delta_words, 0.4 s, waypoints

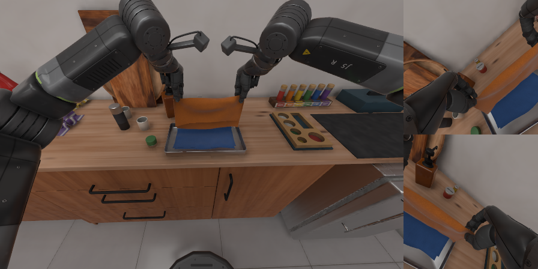R 135 227 428, 0 100 0, -7 0 100, 0, tips 16 38 124, 23 52 125, 6 53 125, -10 43 56, -22 42 51. L -80 217 420, 0 100 0, -8 0 -100, 0, tips 14 -38 125, 22 -50 125, 4 -47 126, -10 -43 56, -22 -42 51. Base. Head 0 36. Camera 414, 0 68 73, 100 0 0

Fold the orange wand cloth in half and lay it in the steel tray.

R right 2 tipaway 0t502520492i497489496m499491495r500500500l500500500 L right 2 tipaway 0 open 1t503476490i498512495m501511494r500500500l501501501 B500500500 E501500
